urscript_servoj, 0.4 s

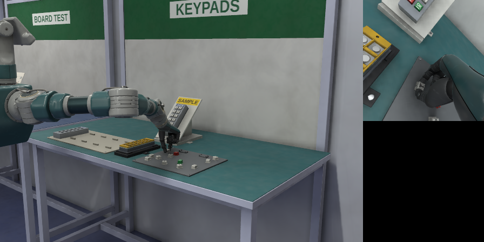R joints 106 68 -117 99 71 -46 38, 588 -324 842, 0 0 -100, 100 4 0, 3, tips 15 34 124, 16 61 125, 6 44 69, -10 40 61, -21 40 54. Torso joints 578. Base. Camera -648 -1428 1300, 76 63 -20, 64 -77 0
servoj([1.8480, 1.1887, -2.0395, 1.7294, 1.2461, -0.7969, 0.6599])
rq_move(246)
set_thumb([0.015, 0.034, 0.124])
set_index([0.016, 0.061, 0.125])
set_middle([0.006, 0.044, 0.069])
set_ring([-0.010, 0.040, 0.061])
set_little([-0.021, 0.040, 0.054])
set_torso([0.578])
set_base([0.000, 0.000, 0.0000])

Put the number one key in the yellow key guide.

servoj([1.8890, 1.2018, -1.9912, 1.7036, 1.4364, -0.8242, 0.3777])
rq_move(255)
set_thumb([0.016, 0.044, 0.121])
set_index([0.017, 0.051, 0.122])
set_middle([0.007, 0.044, 0.064])
set_ring([-0.010, 0.041, 0.058])
set_little([-0.021, 0.041, 0.051])
